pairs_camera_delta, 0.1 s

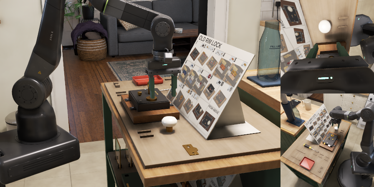R 77 0 1309, 3 95 31, -97 9 -20, 63. Base. Camera 542, -2 -95 -31

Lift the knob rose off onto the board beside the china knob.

position x=-17 y=-16 z=+45 rotation rx=+0.0 ry=+0.0 rz=+0.1 grip=-7 | base forward=+0 left=+0 turn_left=+0.0
